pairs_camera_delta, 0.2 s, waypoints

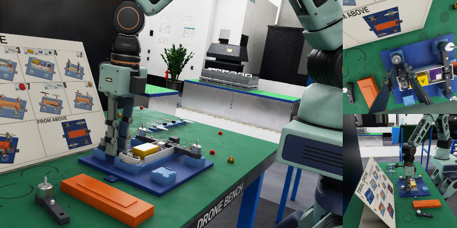R -125 71 726, -13 97 21, 52 -11 85, 24. Base. Camera 287, 13 -97 -21

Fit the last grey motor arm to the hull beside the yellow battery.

position x=+1 y=-5 z=-1 rotation rx=+0.1 ry=+0.0 rz=+0.1 grip=+6 | base forward=+0 left=+0 turn_left=+0.0
